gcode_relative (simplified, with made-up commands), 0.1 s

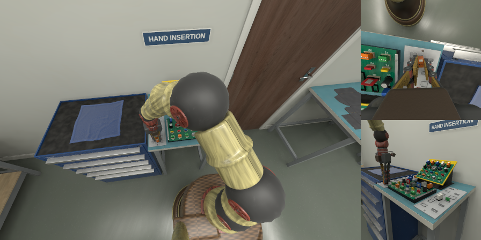R 430 310 38, 0 0 -100, -26 97 0, 15. Camera 47 190 820, 55 -4 -83, -8 -100 0

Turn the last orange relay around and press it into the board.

G91 G1 X-0.2 Y0.0 Z3.4 A0.0 B0.0 C0.0 S7.0
